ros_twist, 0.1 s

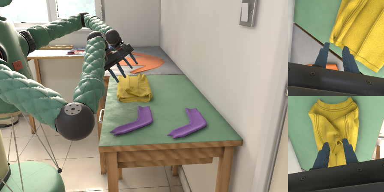R 645 -75 878, 50 1 -87, -84 -22 -49, 30. L 720 245 867, 59 0 -81, -80 -15 -59, 30. Base. Camera 670 -1247 1220, 7 93 -35, 100 -8 0

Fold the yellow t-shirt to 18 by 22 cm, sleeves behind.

right_twist: {linear: {x: -0.015, y: -0.022, z: 0.008}, angular: {x: -0.14, y: 0.06, z: 0.18}}
right_gripper: {position: 0.030}
left_twist: {linear: {x: 0.013, y: -0.032, z: 0.023}, angular: {x: 0.10, y: 0.17, z: -0.17}}
left_gripper: {position: 0.030}
cmd_vel: {linear: {x: 0.000, y: 0.000}, angular: {z: 0.00}}
